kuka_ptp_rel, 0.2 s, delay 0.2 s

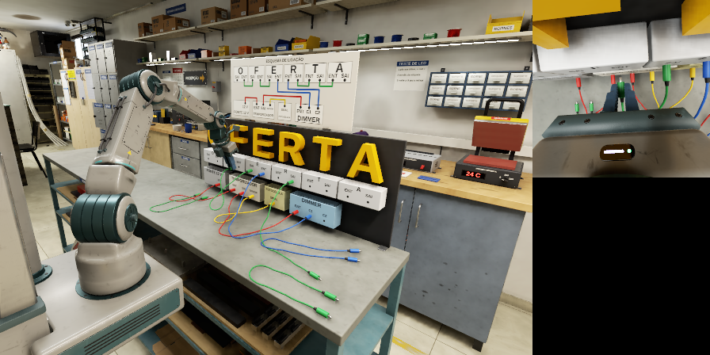R joints -42 38 -28 82 11 42 18, 677 235 1029, 40 -1 -92, -3 -100 0, 11. Torso joints 519. Base. Camera -177 -680 1363, 73 61 -29, 65 -76 2

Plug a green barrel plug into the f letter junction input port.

PTP_REL {A1 0.87, A2 1.07, A3 0.33, A4 -1.85, A5 0.30, A6 0.73, A7 -0.31}
GRIP(0.0)
